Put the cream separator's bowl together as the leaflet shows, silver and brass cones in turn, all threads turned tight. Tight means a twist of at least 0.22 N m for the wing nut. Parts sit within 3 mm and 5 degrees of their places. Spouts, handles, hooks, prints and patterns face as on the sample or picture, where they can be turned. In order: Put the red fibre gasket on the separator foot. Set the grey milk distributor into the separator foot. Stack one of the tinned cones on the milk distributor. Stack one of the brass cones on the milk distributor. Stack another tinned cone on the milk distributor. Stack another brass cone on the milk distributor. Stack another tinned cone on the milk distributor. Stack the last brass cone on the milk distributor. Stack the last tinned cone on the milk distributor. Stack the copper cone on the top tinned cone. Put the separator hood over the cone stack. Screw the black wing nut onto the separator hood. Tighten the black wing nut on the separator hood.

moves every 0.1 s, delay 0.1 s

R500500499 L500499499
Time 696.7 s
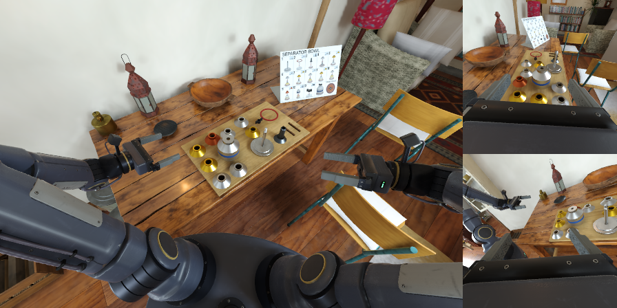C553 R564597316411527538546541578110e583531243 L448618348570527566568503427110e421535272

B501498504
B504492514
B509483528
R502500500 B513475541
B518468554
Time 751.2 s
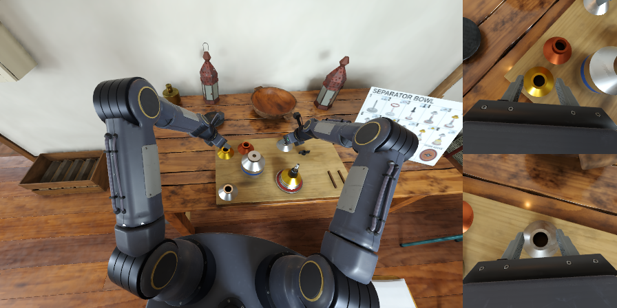C553 R572676404477586546590500543061e589576316 L493663388539585535566500425061e452553320

hold
R500500499
hold
hold
R499489496501499499500e504495495
R499477491501497499500e506486489
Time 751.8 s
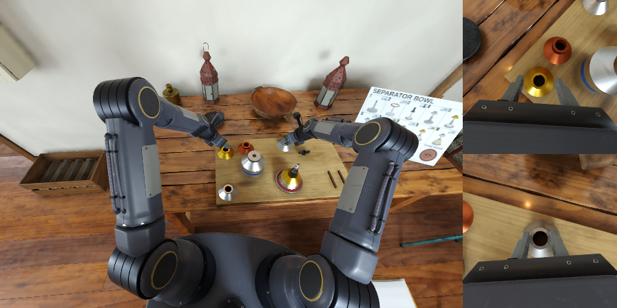C553 R572676404477586546590500544038e589576316 L493663388539585535566500425061e452553320

R498465482500495500500e506475481
R497460474500494501500
R496458468500493500500
R497459465500493500500
R496461463499493500500
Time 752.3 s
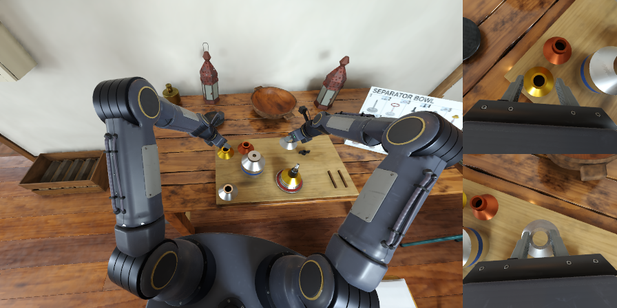C553 R571657392474586544585499552038e593562305 L493663388539585535566500425061e452553320

R496464463499493500500
R495465461500493500500
R495466459500493500500
R495471456499493500500
R495476454499493500500
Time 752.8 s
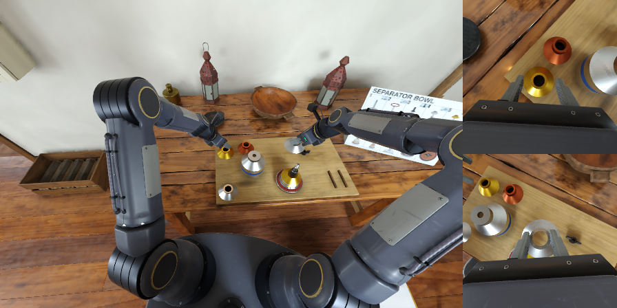C553 R569639372469586541579499562038e595547285 L493663388539585535566500425061e452553320

R495485452500493501500
R495494453500494501500
R496502462500495500500
R497506473499496500500
R499504487
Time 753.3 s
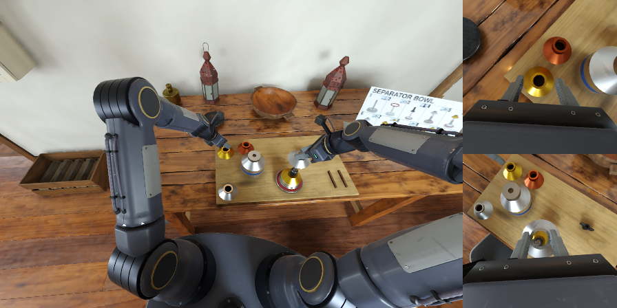C553 R567635351465586537572499570038e594538267 L493663388539585535566500425061e452553320

R499501495
hold
hold
R500510499e508505506 L501505500
R500523499 L502512501
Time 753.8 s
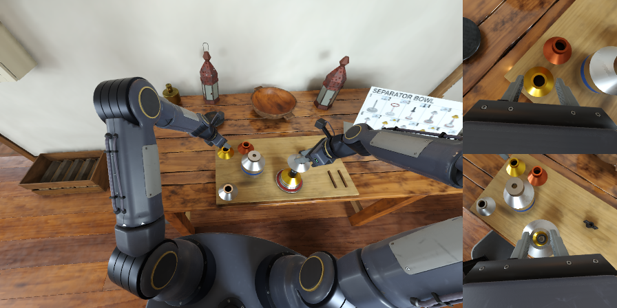C553 R567637349464586536571500571038e595539266 L493664389539585535566500425061e452554321

R501537499 L503517502
R500543499 L503519502
R500541499 L502518502
R500536498 L503517501
R500525499 L502514501
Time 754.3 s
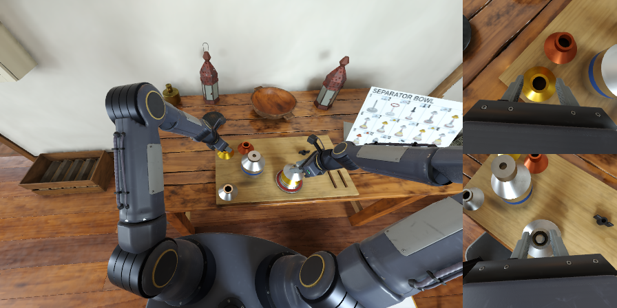C553 R567656348464586536571500571038e601546276 L495672390539585535566500425061e451559325

R500516499 L501510501500499499500
R499507499 L500505500
hold
hold
R500499499501500500520 L500499499500500500466
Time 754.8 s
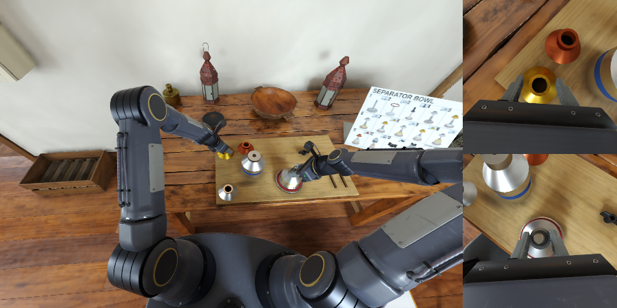C553 R567662348464586536571500571038e604550281 L495676390540585535567500426061e451563328

hold
hold
hold
hold
hold
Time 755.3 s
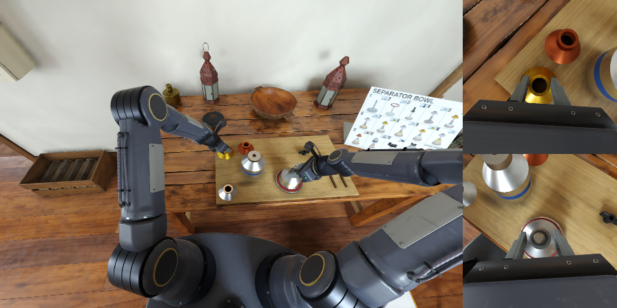C553 R567662348464586537571500570057e604551280 L495676390540585535567500426039e451563328

hold
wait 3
R507493492 L500486499501502500500
R515487483500500500514 L502472497501505500500
R523481472 L508458494500507500500
R528479466 L515452490500508500500
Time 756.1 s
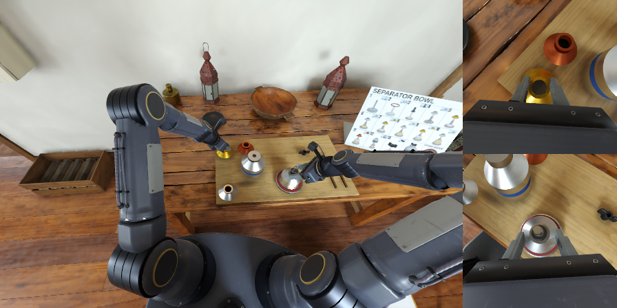C553 R571660345464586537571500570058e605549275 L496671390541585534564500423038e451559325

R531477463 L523451486500509500500
R528479464 L530457481500509500500
R522483470 L537463478500509500500
R515489479 L540471476500509500500
R507494488 L544476474500509500500
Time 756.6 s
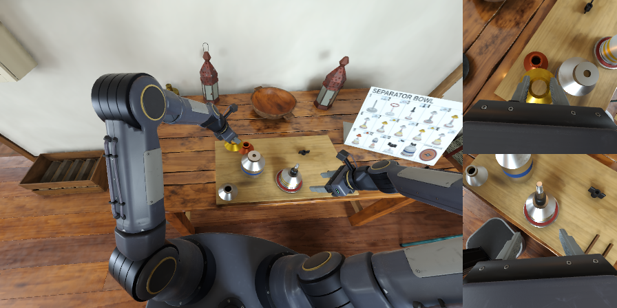C553 R585649329464586537571500570072e601540256 L509648383545585528552500414038e459546313

L545480473500509500500
L548482471500509500500
L547486472500509500500
L547488471500509500500
L548490471500509499500
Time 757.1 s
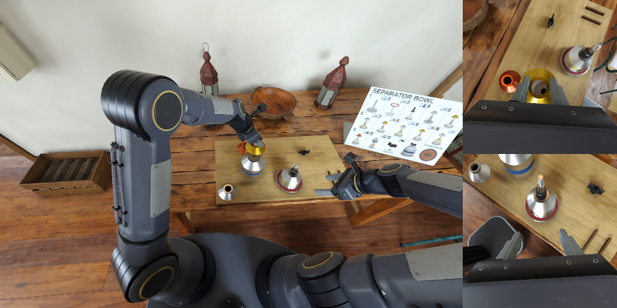C553 R587648326464586537571500571072e599539253 L535638368549585519536500407038e472541304

L549492471500509499500
L548495471500509500500
L547498471500509500500
L544500472500509499500e522508498
L536501477500507499500e518508500
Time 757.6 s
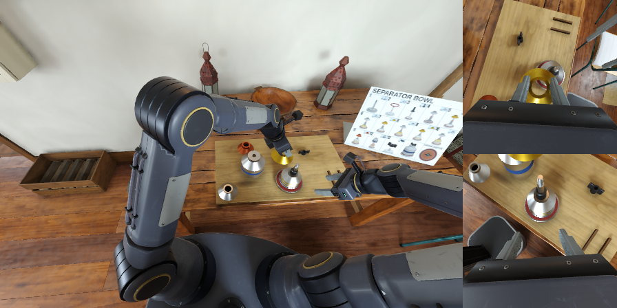C553 R587648326464586537571500570072e599539253 L558635355551585512522500402038e483543300

L526501483500505500500
L512501492
L504500496
L499499499500500499500
hold
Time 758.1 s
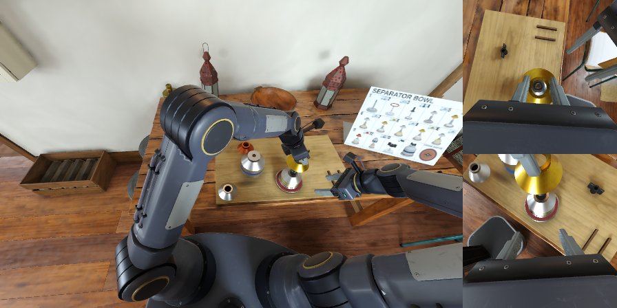C553 R587648326464586537571500571072e598539253 L571637348552585507514500401038e489545300

hold
hold
hold
L498499500
hold
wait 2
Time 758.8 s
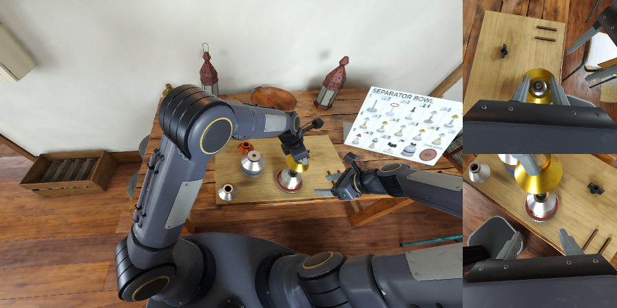C553 R587648326464586537571500571072e599539253 L570636348553585507514500401038e489545300

L500509499
L502521499
L502534499
L501539499
L499538499
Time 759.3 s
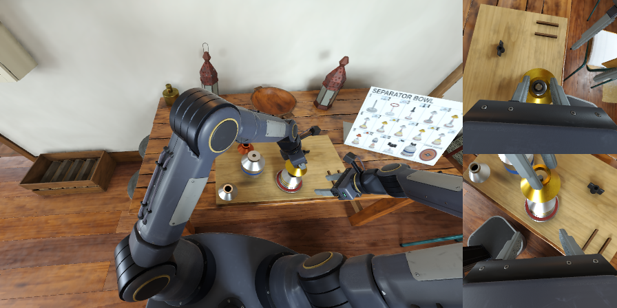C553 R587648326464586537571500570072e599539253 L571647348552585507514500401038e491549303

L499532500
R499499499 L499523499
L499515499501500500520
L499507499
L499501499500500500500
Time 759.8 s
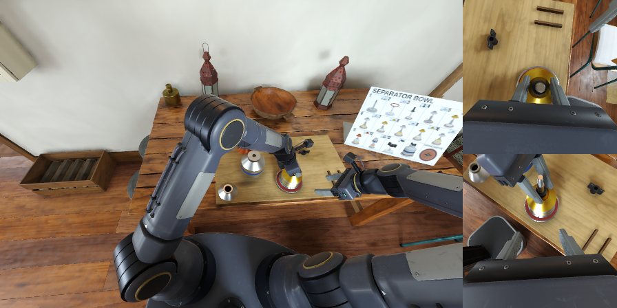C553 R587648326464586537571500571072e599539253 L571660348552585508514500401038e494556310

hold
hold
hold
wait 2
L488497498500499500500
L475496497500497500500
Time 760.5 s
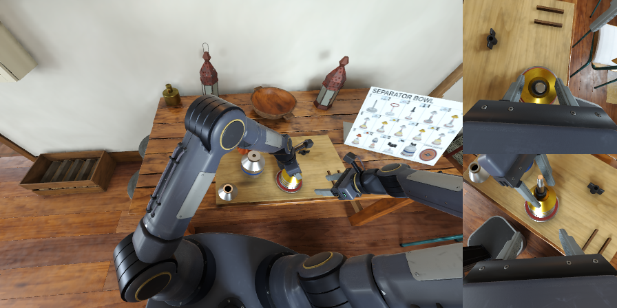C553 R587648326464586537571500571072e599539253 L571660348552585507514500401058e494556310

L461495495500495500500
L452496493500493501503
L448498491500493501500
L447500490500493501500
L447501490500493501500
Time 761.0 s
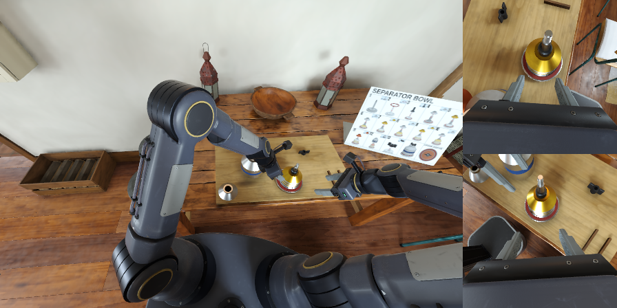C553 R587648326464586537571500571072e599539253 L549659345551585513524500403058e481548309

L448502490500493501500
L447503490499493501500
L446504490499493501500
L447504490500493500500
L448504489500493500500
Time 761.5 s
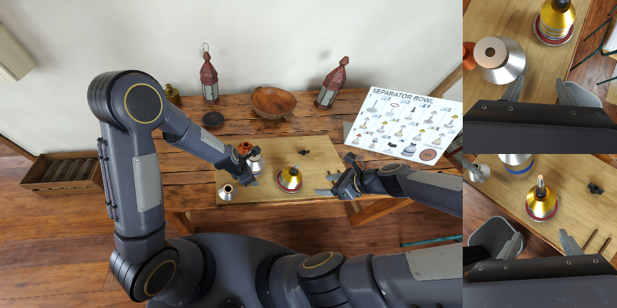C553 R587648326464586537571500571072e599539253 L522660339547586519537500407061e460543310

L448505489500493501500
L452505490499494501500
L461504492499495501500
L472503495500496500500
L486502496
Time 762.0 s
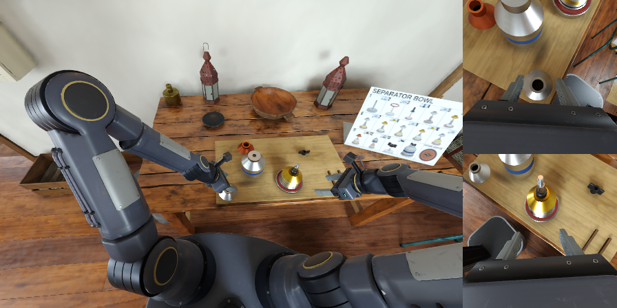C553 R587648326464586537571500571072e599539253 L499663335544586523547500412061e438544307

L495500498500499500500
hold
hold
hold
hold
L500500500
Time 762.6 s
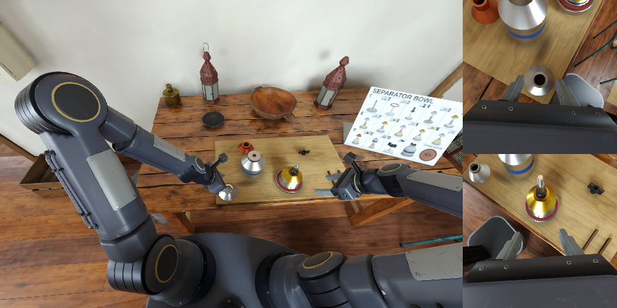C553 R587648326464586537571500571072e599539253 L497663334544586524548500412061e434544307

hold
hold
L500500499
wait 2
L501507500
L503516501
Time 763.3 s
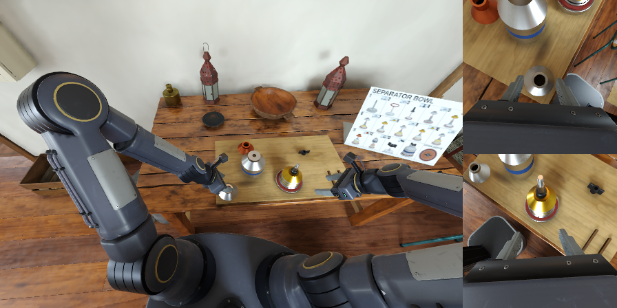C553 R587648326464586537571500571072e599539253 L497663334544586524548500412061e435545307

L505524502e504523528
L506526502e505526529
L505522500e503523524
L503515500e501517516
L501507500e501509508
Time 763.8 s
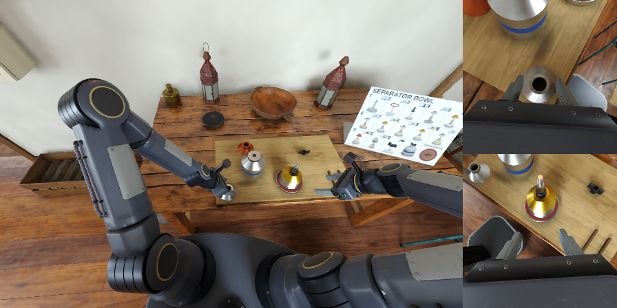C553 R587648326464586537571500571072e599539253 L500674335544586524548500412061e435555319

L500502499e500503503
Le500500501
L499500499500500500466
hold
hold
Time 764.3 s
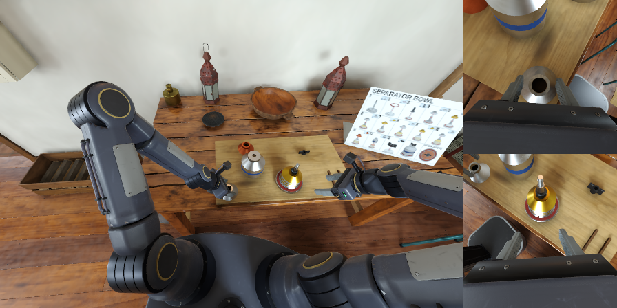C553 R587648326464586537571500570072e599539253 L500677335544586524548500412061e436558322

L500499499
hold
hold
hold
hold
L504488500500502500500
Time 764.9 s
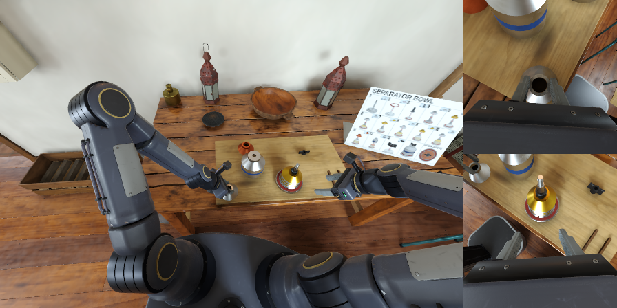C553 R587648326464586537571500571072e599539253 L500677335544586524548500412038e436558322

L510477501500503500500
R500499499 L521468503500504500500
L531465504500505500500
L538463505500506500500
L540465506500507500500
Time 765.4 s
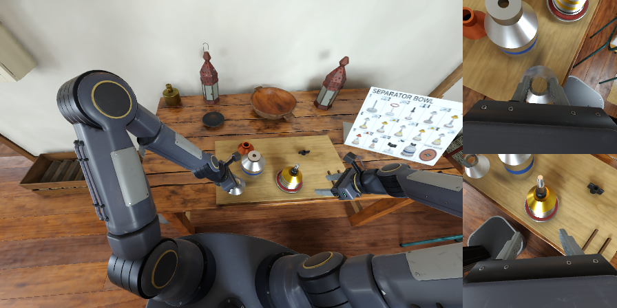C553 R587648326464586537571500570072e599539253 L510663337546587521542500409038e445546312

L541467506500507500500
L542467506501506500500
L542469506501506500500
L542470506501506500500
L544472507500507500500
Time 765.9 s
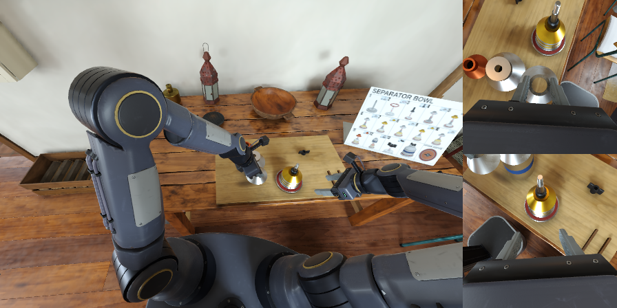C553 R587648326464586537571500570072e599539254 L532647341547587516531500405038e465537298

L545474506500507500500
L547478507500506499500
L547482507500506499500
L548489507500506499500
L547496507500506500500
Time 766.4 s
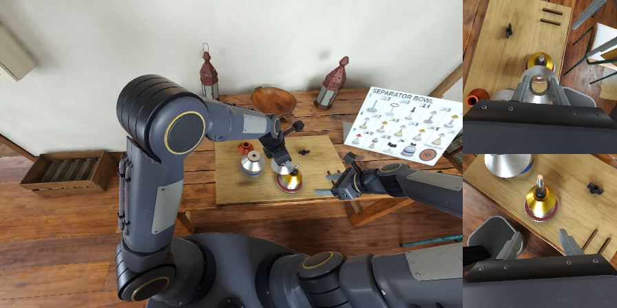C553 R587648326464586537571500570072e599539254 L556635345549587510520500402038e480538294

L538502506501505499500
L526505504501503499500
L511503502
hold
hold
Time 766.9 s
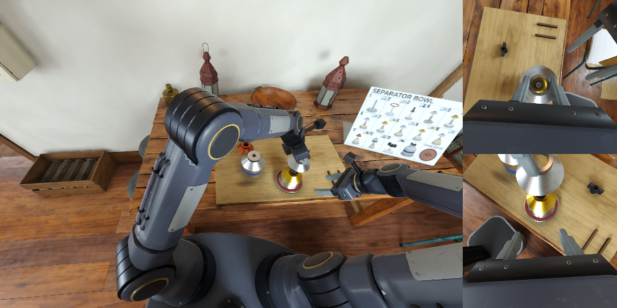C553 R587648326464586537571500570072e599539253 L570637348549587507514500401038e492545298

hold
hold
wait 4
L498509499
L498519499
L498532499
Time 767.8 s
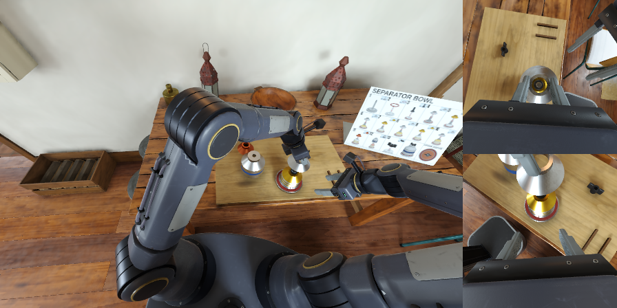C553 R587648326464586537571500571072e599539253 L570638348550586508514501401038e492546298

L499537499
L499536499
L499529499
L499520499
L499513499500500500520
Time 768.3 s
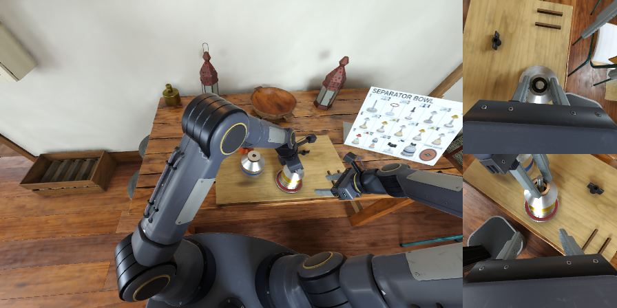C553 R587648326464586537571500570072e599539253 L570655348550587508514500401038e495553305

L499506499
hold
hold
hold
hold
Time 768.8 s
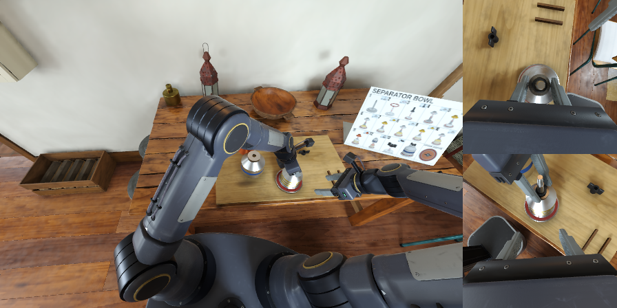C553 R587648326464586537571500571072e599539253 L570659348549587507514500401056e496555307

hold
hold
L492490500500499500500
L483479502500496500500
L471472509500494499500
L463474518500492499503
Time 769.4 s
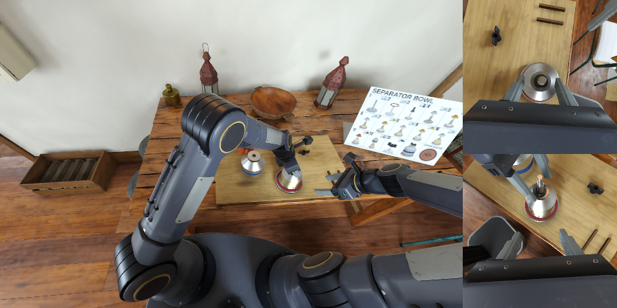C553 R587648326464586537571500571072e599539253 L567655348549587509517500401058e493552305

L458481529500491499500e469488505
L459490533500492499500
L459498538500492499500
L461502540501492499500
L463506542501491499500
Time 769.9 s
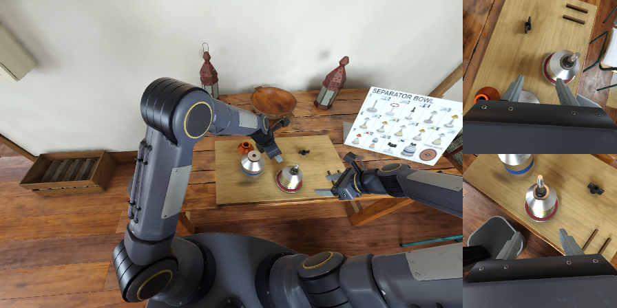C553 R587648326464586537571500571072e599539253 L547647363549586516531500405061e479546308

L464509541500491500500
L464512541500492500500
L465514540501492499500
L466518538501491499500
L469521535500492499500
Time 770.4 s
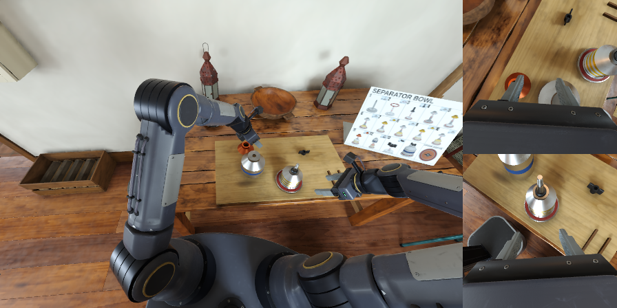C553 R587648326464586537571500570072e599539253 L529652384547585524545500411061e471552318

L477523526500493499500
L487521514501495499500
L495512504
hold
hold
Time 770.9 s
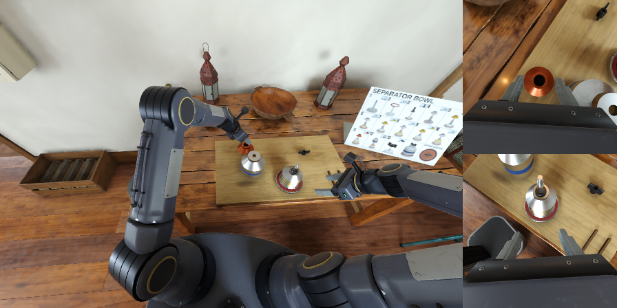C553 R587648326464586537571500571072e599539253 L519663395546584529554500416061e468560325

hold
hold
hold
L500499499
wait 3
L501508500
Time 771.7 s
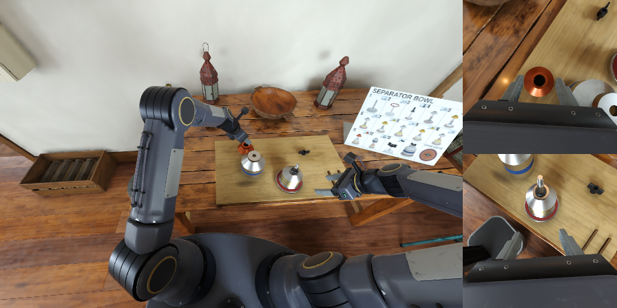C553 R587648326464586537571500571072e599539253 L519663395546584529554500416061e468560326

L503516501
L505524502
L505526502
L503522502
L502514501
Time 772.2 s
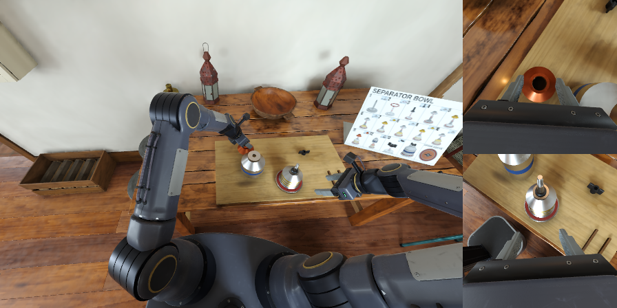C553 R587648326464586537571500570072e599539253 L521673396545584529554500416061e469567330

L501506500500499500500
hold
hold
L499499499500500500466
hold
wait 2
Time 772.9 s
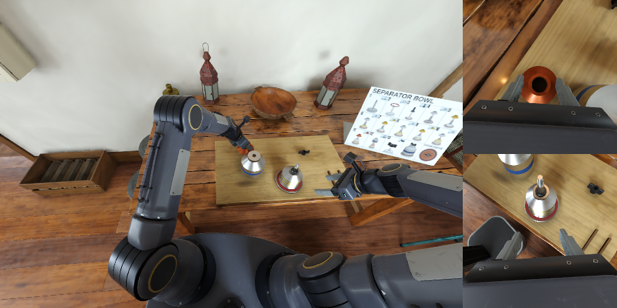C553 R587648326464586537571500571072e599539253 L522676397545584529554500416061e470570331

hold
hold
hold
hold
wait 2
L500487499500502500500
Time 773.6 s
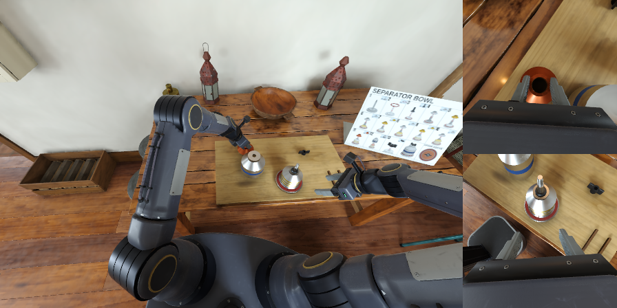C553 R587648326464586537571500571072e599539253 L522676397545584529554500416038e470570331

L501474497500504500500
L505459494500506500500
L509452489500507500500
L515449483501507500500
L521454476500507500500
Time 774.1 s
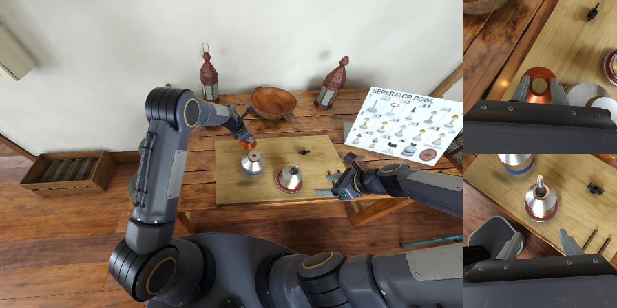C553 R587648326464586537571500571072e599539253 L525659394547584525547500412038e470561325

L525461472500508500500
L529465469500508500500
L532471465500508500500
L535475463500507500500
L535479462500507500500
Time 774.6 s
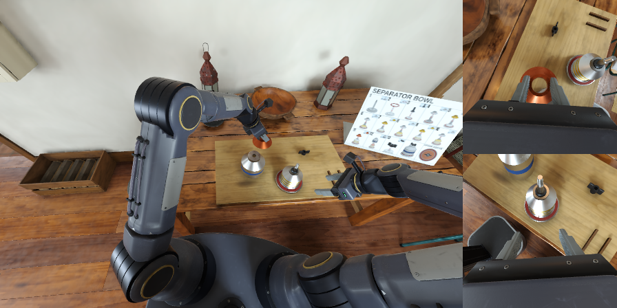C553 R587648326464586537571500571072e599539253 L540641379550584519534500406038e475549313

L535482462500507500500
L535485461500508499500
L536490461499508499500
L536496460499508500500
L535502462500507500500
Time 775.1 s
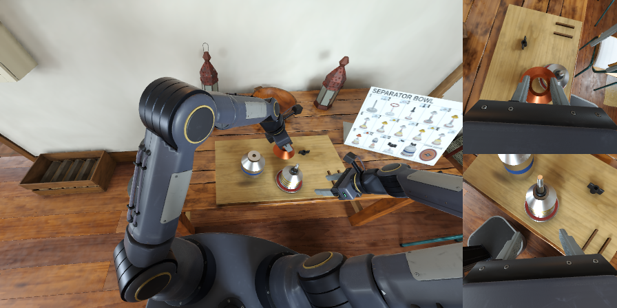C553 R587648326464586537571500571072e599539253 L559633359552584511521500402038e482544303

L528506469500506500500
L519508478500504499500
L508504490
hold
hold
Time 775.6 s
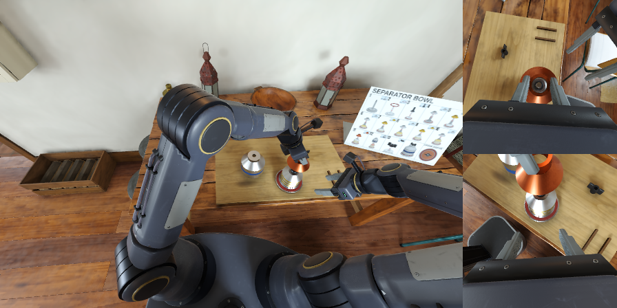C553 R587648326464586537571500571072e599539253 L570636348553584507514500401038e489545300

L499499499
L499500499
L500508499
L500517500
L500528500
L499534499
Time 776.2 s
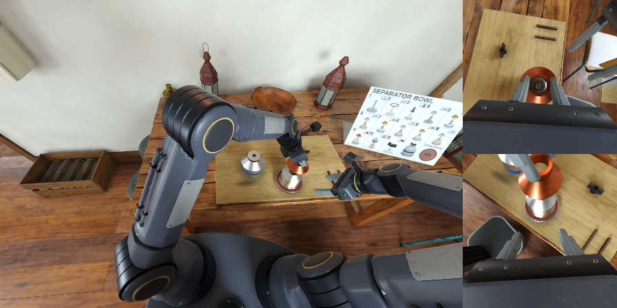C553 R587648326464586537571500570072e599539253 L571641348553584507514500401038e490546301

L498532499
L498527499
L499517499
L499512499500500500520
L499505499
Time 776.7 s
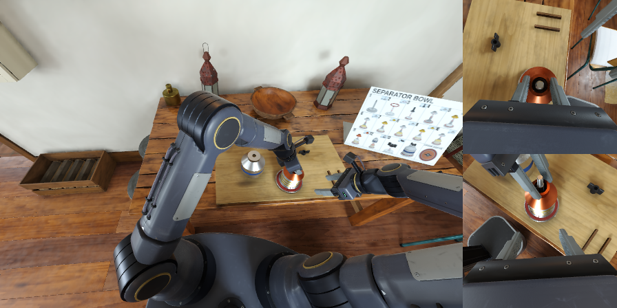C553 R587648326464586537571500570072e599539253 L570655348553584507514500401038e492553308

hold
L499499499
hold
hold
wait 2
L490494499500499500500e492495500
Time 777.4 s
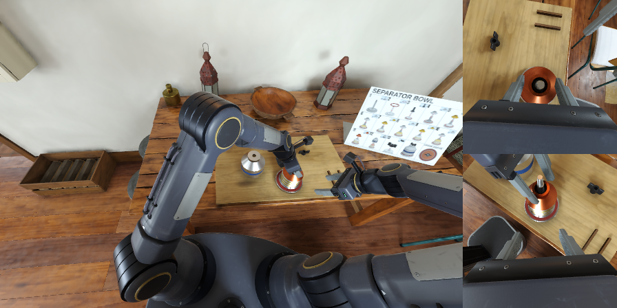C553 R587648326464586537571500571072e599539253 L570656348553584507514500401058e493554308

L479490500500497501500e484488497
L466485503500494501500
L458484507500493500516
L455485512500492500500
L454487516500492501500
